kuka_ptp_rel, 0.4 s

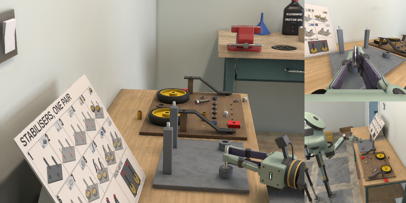R joints -100 45 57 99 61 69 57, 682 300 68, 81 -59 -2, -59 -81 0, 8. Torso joints 579. Base. Camera 859 1385 551, 2 -95 -30, -100 -2 0

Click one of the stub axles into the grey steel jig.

PTP_REL {A1 0.06, A2 -0.43, A3 0.10, A4 -0.31, A5 0.09, A6 0.13, A7 0.70}
GRIP(27.6)
